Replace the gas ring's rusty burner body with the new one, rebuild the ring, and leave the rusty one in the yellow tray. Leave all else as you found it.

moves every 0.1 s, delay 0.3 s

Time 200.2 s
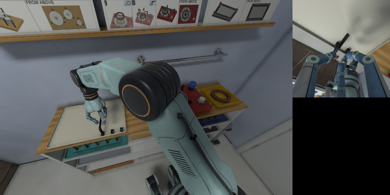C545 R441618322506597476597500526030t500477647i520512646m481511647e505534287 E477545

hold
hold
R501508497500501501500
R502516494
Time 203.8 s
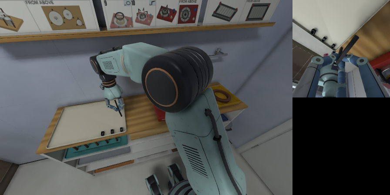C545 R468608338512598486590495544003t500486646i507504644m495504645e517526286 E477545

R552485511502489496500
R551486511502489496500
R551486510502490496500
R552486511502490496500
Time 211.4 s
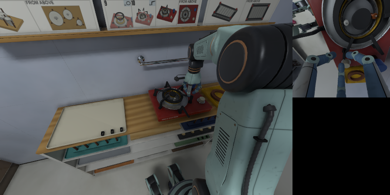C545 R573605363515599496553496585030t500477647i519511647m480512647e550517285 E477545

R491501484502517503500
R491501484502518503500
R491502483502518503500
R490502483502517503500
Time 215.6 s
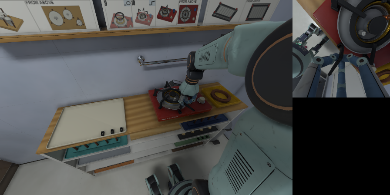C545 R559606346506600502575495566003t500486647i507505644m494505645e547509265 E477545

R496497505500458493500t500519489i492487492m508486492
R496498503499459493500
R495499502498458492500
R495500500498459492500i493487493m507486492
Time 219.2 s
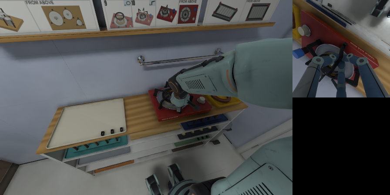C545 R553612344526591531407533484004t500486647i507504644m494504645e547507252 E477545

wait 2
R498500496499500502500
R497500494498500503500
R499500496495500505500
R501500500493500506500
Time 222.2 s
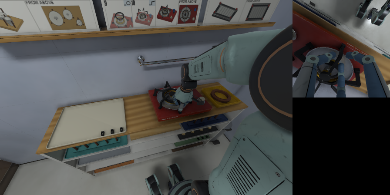C545 R556614346508599513403511480030t500476647i519511646m481511646e546509263 E477545

R520456484493501504500
R522458481493501504500
R520465482494501504500
R514475487494500503500
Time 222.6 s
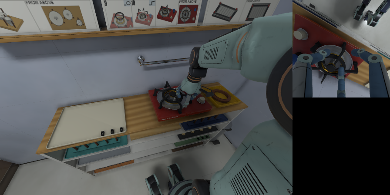C545 R560598344505600509402506480068t500457647i536521647m464521647e546508257 E477545

R507487494
R503496498
hold
R500500500
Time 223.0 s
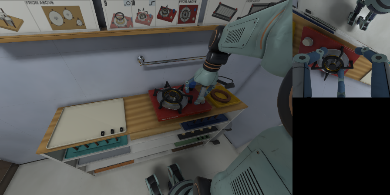C545 R567584337499600501402499480079t500452647i541524646m459524646e545507254 E477545

hold
hold
hold
hold
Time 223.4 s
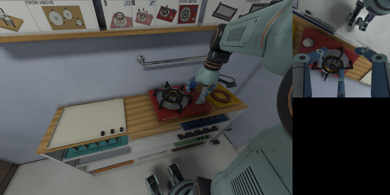C545 R567584336499600500402500480079t500452647i541524646m459524646e545507254 E477545

hold
hold
hold
hold
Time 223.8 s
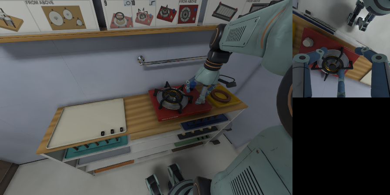C545 R567584336500600500402500480079t500452647i541524646m459524646e545507254 E477545

hold
hold
hold
hold
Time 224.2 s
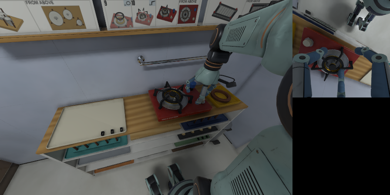C545 R567584336500600500402500480079t500452647i541524646m459524646e545507254 E477545

done
